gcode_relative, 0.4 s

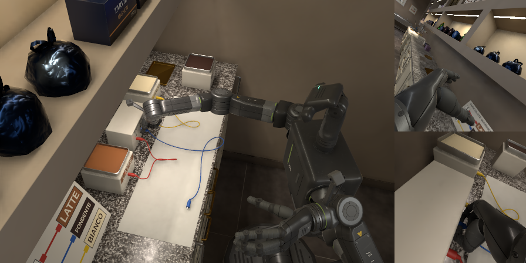R 671 -340 935, 34 13 -93, -25 -94 -22, 2, tips 18 34 106, 19 57 108, 6 45 62, -11 44 56, -22 41 51. L 366 379 1397, 92 -35 -16, -38 -90 -21, 96, tips 15 12 123, 21 -106 124, 4 -106 125, -13 -107 122, -28 -104 102. Base. Camera 518 755 2046, -6 -70 -71, -100 4 4

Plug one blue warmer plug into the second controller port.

T1 G91 G1 X-3.8 Y-0.6 Z7.5 A0.0 B0.0 C0.0 S6.1
T1 M100 (thumb) -0.2 -5.5 0.4
T1 M100 (index) -0.5 6.5 1.1
T1 M100 (middle) 0.0 0.0 1.1
T1 M100 (ring) 1.3 -1.3 0.4
T2 G91 G1 X0.1 Y0.4 Z-0.1
